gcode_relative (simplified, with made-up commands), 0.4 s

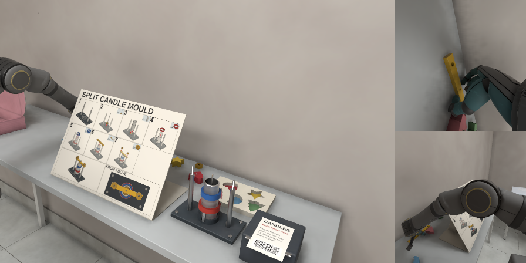R 647 -184 800, -15 -52 -84, 96 -28 0, 18, tips 14 18 90, 14 60 91, 5 36 62. Base. Camera -358 -777 1313, 91 22 -36, 26 -96 7

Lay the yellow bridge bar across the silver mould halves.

G91 G1 X0.0 Y0.0 Z0.0 A0.0 B0.0 C0.0 S10.8
M100 (thumb) 0.2 5.2 0.6
M100 (index) 1.1 -6.1 0.1
